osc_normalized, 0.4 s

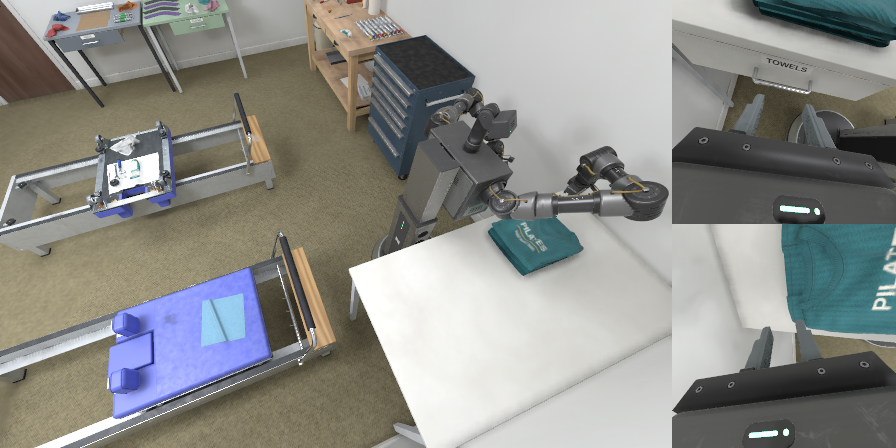R 499 -279 1041, 34 -1 -94, -93 -15 -33, 33. L 423 4 853, 1 -72 -69, -100 -1 0, 54. Base. Camera -789 -669 2081, 17 52 -84, 94 -35 -2

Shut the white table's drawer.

[0.000, 0.000, 0.000, 0.000, 0.000, 0.000, 0.41, 0.013, 0.198, 0.338, 0.198, -0.005, 0.003, -0.07, 0.000, 0.000, 0.000]
